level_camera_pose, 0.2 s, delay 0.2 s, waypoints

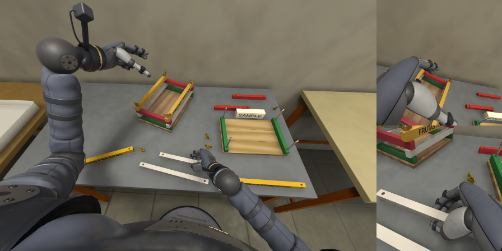R 17 607 242, -55 83 10, 17 0 99, 13, tips 16 34 123, 23 63 125, 6 62 124, -10 40 59, -21 40 54. L -141 264 446, 78 58 21, 25 1 -97, 96, tips 15 12 123, 23 -106 124, 6 -106 125, -10 -40 67, -22 -39 60. Base. Camera 625, 0 81 59, 100 0 0
R504652310445583510517500599013t500500500i500500500m500500500r500500500l500500500 L465566361578558521525501403096t500500500i500500500m500500500r500500500l500500500 B500500500

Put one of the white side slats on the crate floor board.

R506642311445583509516500599001t500511497i499494499m500496499r500501497l500500499 L465566362i499500500r500499500l500499501 B501500500
